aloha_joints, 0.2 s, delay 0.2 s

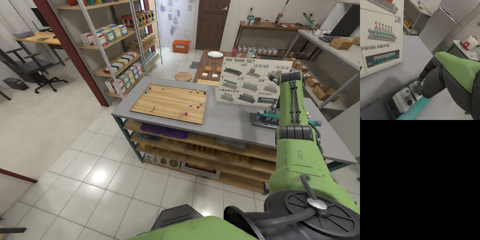R joints 48 49 52 -85 52, 512 -689 122, 0 -4 -100, 7 -100 4, 3, tips 16 34 124, 16 58 125, 7 45 63, -10 44 56. Torso joints 691. Base. Camera 127 -18 584, 65 -14 -75, -21 -98 0
[0.843, 0.858, 0.900, -1.479, 0.915, 0.03, 0.016, 0.034, 0.124, 0.016, 0.058, 0.125, 0.007, 0.045, 0.063, -0.010, 0.044, 0.056, 0.691, 0.000, 0.000, 0.000]

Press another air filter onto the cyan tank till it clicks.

[0.839, 0.858, 0.904, -1.479, 0.918, 0.06, 0.016, 0.032, 0.124, 0.017, 0.061, 0.125, 0.007, 0.045, 0.063, -0.011, 0.043, 0.056, 0.691, 0.000, 0.000, 0.000]
